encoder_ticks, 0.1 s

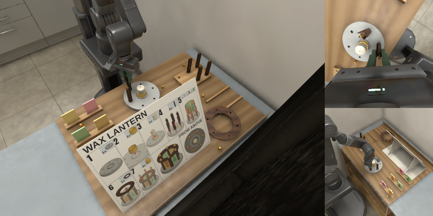R joints 5 22 114 -1 43 56, 384 -93 113, 1 -1 -100, -86 -50 0, 15. Torso joints 462. Base. Camera 944 -339 760, -44 35 -83, 61 79 1
2101,2298,3346,2042,2543,2680,15,462,0,0,2048

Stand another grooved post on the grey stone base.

2103,2297,3347,2048,2540,2674,30,462,0,0,2048
